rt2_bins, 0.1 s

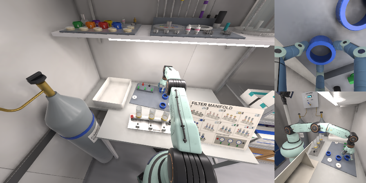R 561 -436 36, 2 -1 -100, 26 97 0, 52, tips 0 -33 146, 30 18 146, -29 16 146. Base. Camera 41 170 724, 63 -35 -69, -48 -87 0

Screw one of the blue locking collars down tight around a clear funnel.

0 125 134 135 128 128 131 189 128 128 128 128 128 128 128 128 128 128 128 128
